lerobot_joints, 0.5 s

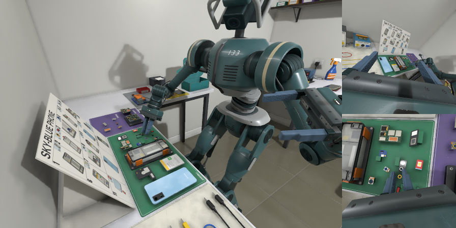R joints 27 34 -43 120 -152 83 33, 464 -127 17, 52 19 -84, 34 -94 0, 18. L joints -8 30 64 130 -71 87 -13, 322 369 281, 76 -64 -15, -58 -76 30, 110. Torso joints 353. Base. Camera 696 536 454, -45 -77 -45, -86 51 -2
{"right_j1.pos": 27.3, "right_j2.pos": 34.5, "right_j3.pos": -43.5, "right_j4.pos": 119.7, "right_j5.pos": -152.2, "right_j6.pos": 83.0, "right_j7.pos": 33.3, "right_grip.pos": 16, "left_j1.pos": -8.3, "left_j2.pos": 30.0, "left_j3.pos": 64.0, "left_j4.pos": 129.5, "left_j5.pos": -70.6, "left_j6.pos": 87.3, "left_j7.pos": -13.2, "left_grip.pos": 100, "t1.pos": 352.9, "forward.pos": 0.0, "left.pos": 0.0, "turn_left.pos": 0.0}

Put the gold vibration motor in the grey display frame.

{"right_j1.pos": 27.3, "right_j2.pos": 34.5, "right_j3.pos": -43.5, "right_j4.pos": 119.7, "right_j5.pos": -152.3, "right_j6.pos": 83.0, "right_j7.pos": 33.3, "right_grip.pos": 10, "left_j1.pos": -8.3, "left_j2.pos": 30.0, "left_j3.pos": 64.0, "left_j4.pos": 129.5, "left_j5.pos": -70.6, "left_j6.pos": 87.3, "left_j7.pos": -13.2, "left_grip.pos": 100, "t1.pos": 352.9, "forward.pos": -0.1, "left.pos": -0.2, "turn_left.pos": 0.0}
